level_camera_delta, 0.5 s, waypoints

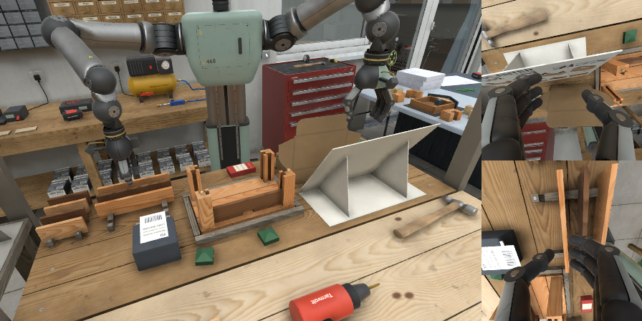R -387 486 736, 1 100 2, -34 -1 94, 23, tips 0 -21 145, 23 20 147, 0 19 147, -23 20 147. L 353 308 754, 0 100 0, -99 0 -10, 64, tips 0 42 145, 23 -40 147, 0 -40 147, -23 -40 147. Base. Camera 1498, -2 51 86, 100 4 0

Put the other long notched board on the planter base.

R396532525498500500501t500500500i500501500m500500500r500500500 L499500500t500500500i500500500m500500500r500500500 B500500500
